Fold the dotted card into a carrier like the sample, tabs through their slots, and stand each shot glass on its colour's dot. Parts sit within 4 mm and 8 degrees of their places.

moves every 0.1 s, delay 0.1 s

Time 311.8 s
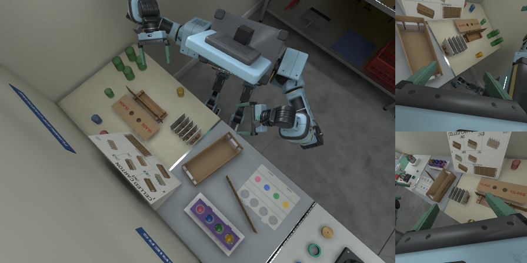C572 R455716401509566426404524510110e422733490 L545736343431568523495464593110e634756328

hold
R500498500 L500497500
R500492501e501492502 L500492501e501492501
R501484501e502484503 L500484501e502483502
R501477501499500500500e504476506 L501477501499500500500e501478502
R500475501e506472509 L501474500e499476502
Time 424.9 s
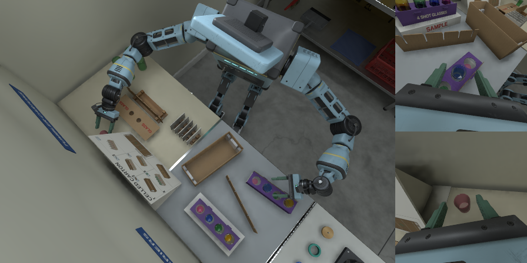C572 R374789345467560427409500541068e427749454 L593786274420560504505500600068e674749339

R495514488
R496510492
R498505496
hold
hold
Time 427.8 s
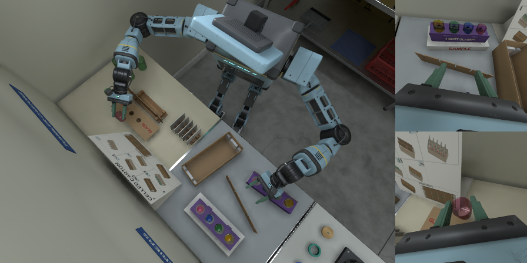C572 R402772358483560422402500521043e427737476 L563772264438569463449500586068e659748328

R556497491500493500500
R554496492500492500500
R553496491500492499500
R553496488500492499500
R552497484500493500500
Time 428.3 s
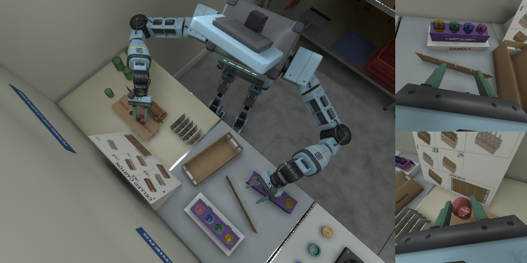C572 R431769353494560420400500508043e426739473 L564772264438569463449500586068e659748328

R552496481500493500500e498511471
R552496481500492500500e499510468
R552496482500492500500e501512466
R552497482500493499500e504514463
R552496482500493500500e506513460
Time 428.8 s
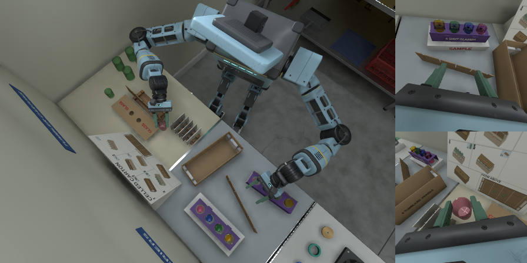C572 R460767344505560420400500494043e426746457 L564772264438569463449500586068e659748328

R552496482500492500500e508512458
R553496482500492500500e510511457
R552496482500493500500e513509456
R550495482499493500500e516507458
R547497484500493499500e517506462
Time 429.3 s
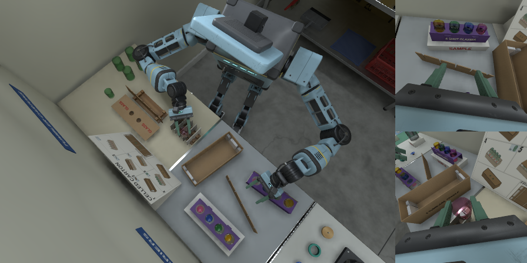C572 R488765334516560422402500480043e431752434 L564772264438569463449500586068e659748328

R536497488500495499500e514504471
R523499493500497500500e509502481 L500501500
R511499497
hold
hold
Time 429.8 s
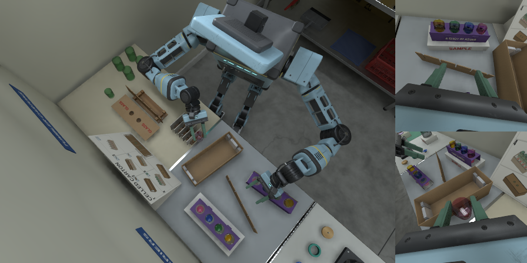C572 R505764329522560423404500473043e438754421 L564772264438569463449500586068e659748328

hold
hold
B500500496
B500499489
B499498481
B499498473
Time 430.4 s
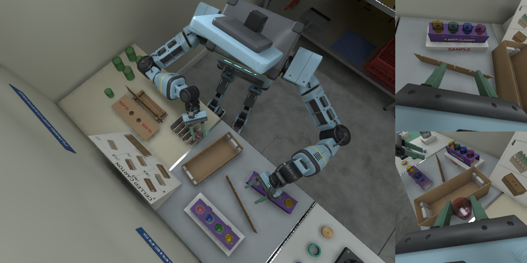C572 R503764330521560423403500474043e437754423 L561772264438569464450500586068e657748327

B499498465
B499497458
B499496451
B499496445
B498496439
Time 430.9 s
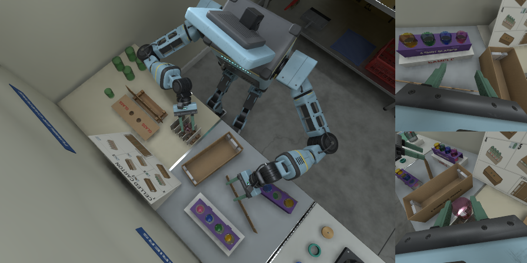C572 R487764341510560421401500487043e435754442 L536772268433569473462500593068e640748317

B498495434
B498495429
B498495425
B498494421
B498494419
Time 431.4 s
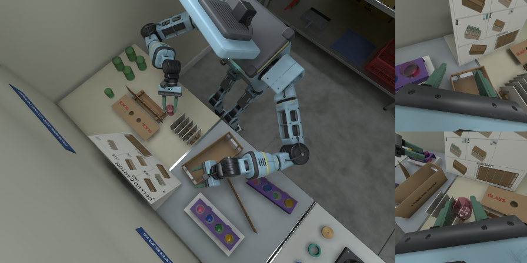C572 R463764368490560421401500513043e438754478 L492772284429569490487500599068e605748305

B497494418
B497494416
B498494416
B498494417
B497494418
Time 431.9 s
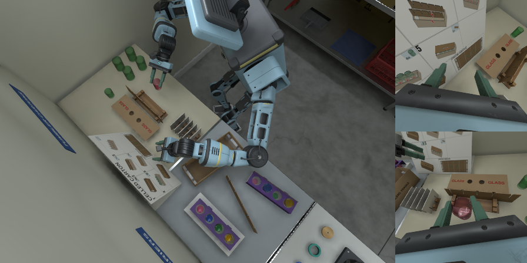C572 R444764407466560428410500543043e454754520 L446772319429569513518500598068e560748304

B497494420
B498495423
B498495427
B498495431
B498495436
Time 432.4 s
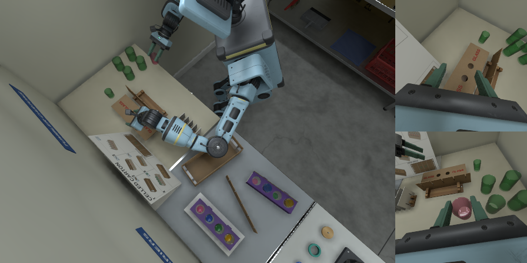C572 R438764448447560441426500567043e481754553 L414772363436570533546500589068e518748316

B499496441
B499496447
B499497453
B499497461
B499498469
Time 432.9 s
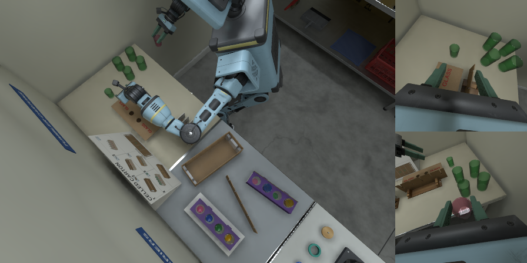C572 R441764478435560453442500581043e505754571 L399772400444570546564500577068e491748332

B499498476
B499499483
B500499492
hold
hold
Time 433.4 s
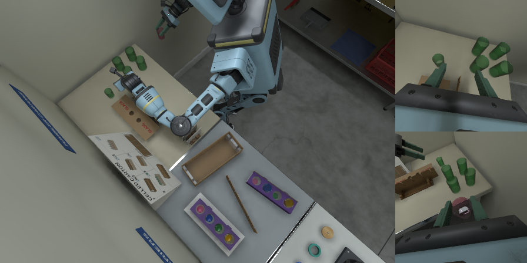C572 R444764489432560459449500586043e515754577 L396772415448569550570500572068e482748339

hold
hold
R500500500
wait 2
L494505498
L487511496
